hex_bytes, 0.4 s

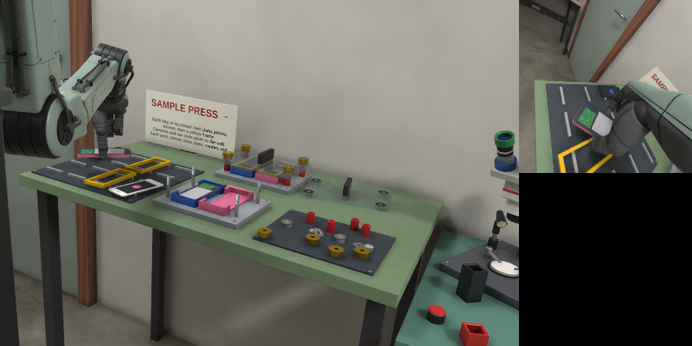R -365 357 1195, 0 100 1, -27 -1 96, 34, tips 20 19 149, 19 91 150, 8 53 76, -14 51 68. Camera 431, 3 31 95, 100 -8 0

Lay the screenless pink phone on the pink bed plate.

64C6A17B58097FBBA1D5D800800800800800800800800800800800800
